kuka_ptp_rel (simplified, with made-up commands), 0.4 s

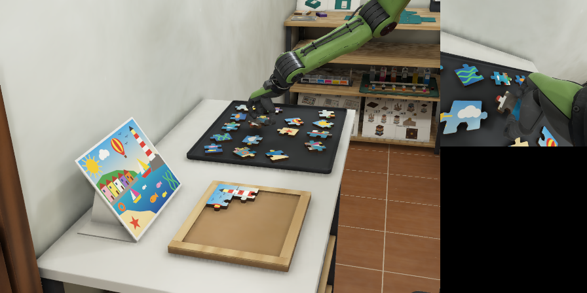R joints -9 38 75 -62 89, 340 -544 34, 1 -1 -100, 16 -99 1, 27, tips 16 18 107, 16 76 108, 6 45 63, -10 42 56. Torso joints 894. Base. Camera 1118 753 623, -40 -82 -40, -89 45 -3

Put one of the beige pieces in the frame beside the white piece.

PTP_REL {A1 7.28, A2 -3.54, A3 0.78, A4 -19.73, A5 15.05}
GRIP(12.2)
